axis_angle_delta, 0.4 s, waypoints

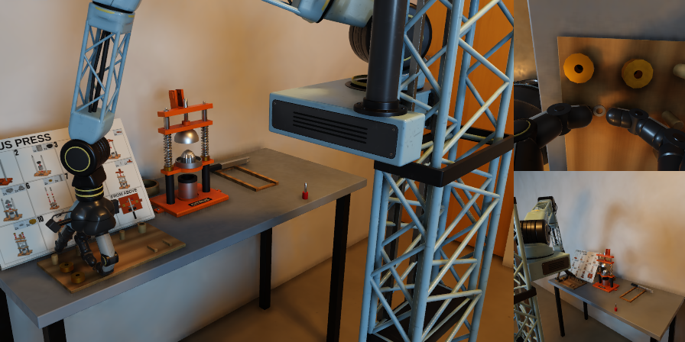R 478 478 11, 1 1 -100, 100 0 1, 15, tips 0 -21 157, 30 125 157, 0 18 160, -30 125 157. Base. Camera -520 963 629, 66 -67 -34, -71 -71 1

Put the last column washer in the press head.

position: 0.0 0.0 -0.1; gripper: 0.5; thumb: 0.0 0.4 0.0; index: 0.0 0.1 0.0; middle: 0.0 -0.8 0.0; ring: 0.0 0.0 0.0
